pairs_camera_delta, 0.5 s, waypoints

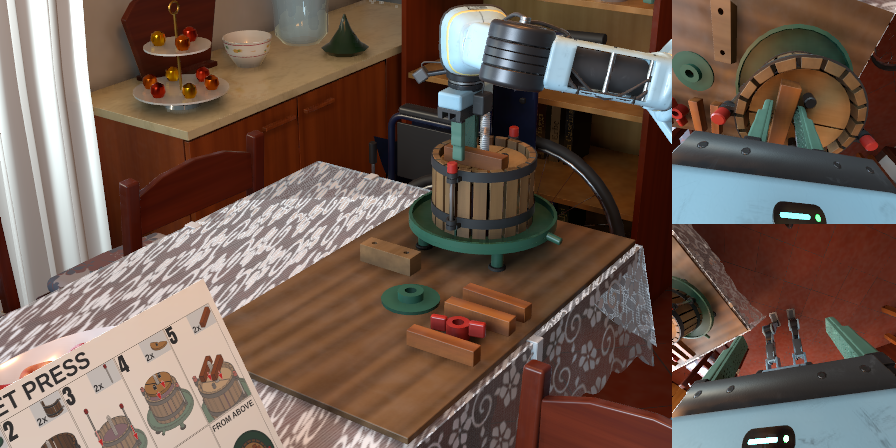R 646 -450 2083, 3 91 42, 80 -27 54, 110. L 232 -134 1939, 3 91 42, 61 -35 71, 31. Base. Camera 906, -3 -91 -42

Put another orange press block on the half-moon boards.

R: position x=+0 y=+0 z=+0 | L: position x=-1 y=-32 z=-15 rotation rx=+0.1 ry=+0.1 rz=+0.0 grip=-1 | base forward=+0 left=+0 turn_left=+0.0
